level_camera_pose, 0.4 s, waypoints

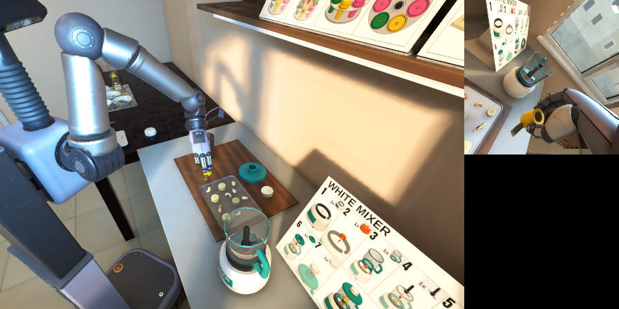R -84 475 541, 0 100 0, 21 0 -98, 19, tips 13 22 105, 20 55 105, 6 53 106, -8 36 46. Base. Camera 726, 0 62 78, 100 1 0
R479619385500600500521500402019t500500500i500500500m500500500r500500500 B500500500

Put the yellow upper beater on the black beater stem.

R499600353500600500486500401005t501515496i499493498m500492497
